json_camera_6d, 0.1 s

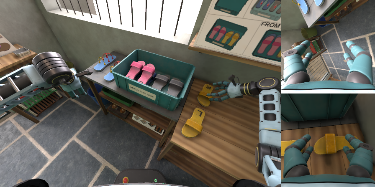R 444 -12 648, -49 7 87, 63 -65 41, 85, tips 18 -51 131, 19 50 131, -19 50 131, -19 -51 131. L -305 -39 501, -30 13 95, 41 91 0, 90, tips 19 53 131, 19 -53 131, -19 -52 131, -19 53 131. Base. Head 0 50. Camera 596, 0 -64 -77
{"right": {"position": [0.444, -0.012, 0.648], "rotation": [-0.598, -0.752, -0.277, 0.632, -0.655, 0.414], "gripper": 0.085, "thumb": [0.018, -0.051, 0.131], "index": [0.019, 0.050, 0.131], "middle": [-0.019, 0.050, 0.131], "ring": [-0.019, -0.051, 0.131]}, "left": {"position": [-0.305, -0.039, 0.501], "rotation": [0.863, -0.385, 0.327, 0.407, 0.914, 0.002], "gripper": 0.090, "thumb": [0.019, 0.053, 0.131], "index": [0.019, -0.053, 0.131], "middle": [-0.019, -0.052, 0.131], "ring": [-0.019, 0.053, 0.131]}, "base": [0.000, 0.000, 0.000], "head": [0.001, 0.874]}

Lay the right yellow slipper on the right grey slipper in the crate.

{"right": {"position": [0.467, -0.002, 0.665], "rotation": [-0.611, -0.754, -0.242, 0.585, -0.636, 0.503], "gripper": 0.085, "thumb": [0.018, -0.051, 0.131], "index": [0.019, 0.051, 0.131], "middle": [-0.019, 0.050, 0.131], "ring": [-0.019, -0.051, 0.131]}, "left": {"position": [-0.305, -0.039, 0.502], "rotation": [0.863, -0.385, 0.327, 0.407, 0.913, 0.001], "gripper": 0.090, "thumb": [0.019, 0.053, 0.131], "index": [0.019, -0.052, 0.131], "middle": [-0.019, -0.053, 0.131], "ring": [-0.019, 0.053, 0.131]}, "base": [0.000, 0.000, 0.000], "head": [0.002, 0.874]}
